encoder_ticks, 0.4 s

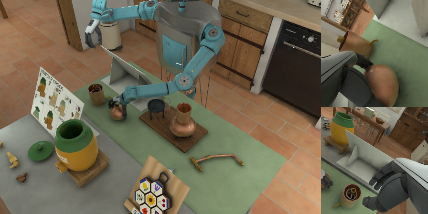R joints 76 53 -32 114 70 -95 49, 523 -252 350, 0 26 -96, 100 1 1, 28, tips 15 25 124, 22 69 125, 4 68 125. L joints 65 4 -53 51 70 -60 -68, 610 -10 40, 24 -1 -97, 1 100 0, 96, tips 15 17 121, 21 -110 122, 4 -111 123. Torso joints 254. Base. Camera 1233 939 1184, -51 -49 -71, -70 72 0
2908,2653,1679,3341,2845,970,2610,28,15,25,124,22,69,125,4,68,125,2788,2095,1447,2630,2840,1363,1277,96,15,17,121,21,-110,122,4,-111,123,254,0,0,2048

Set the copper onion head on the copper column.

2908,2653,1680,3342,2845,970,2611,28,15,25,124,22,69,125,4,68,125,2788,2096,1447,2631,2840,1363,1278,85,15,3,124,21,-96,125,4,-99,125,254,0,0,2048
